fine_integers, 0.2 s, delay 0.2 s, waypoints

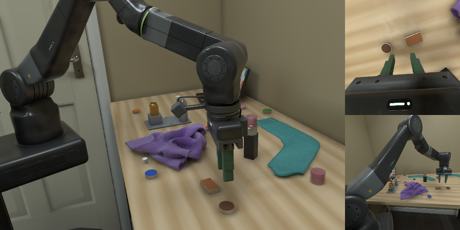R 314 -612 66, 1 -1 -100, 51 86 0, 38. Base. Camera -64 -1005 391, 52 79 -34, 82 -57 -8
31380,-61249,6640,8343,30117,-61,3772,0,0,0

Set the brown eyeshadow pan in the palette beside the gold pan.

28139,-64841,4640,8405,30234,-69,3772,28,75,0
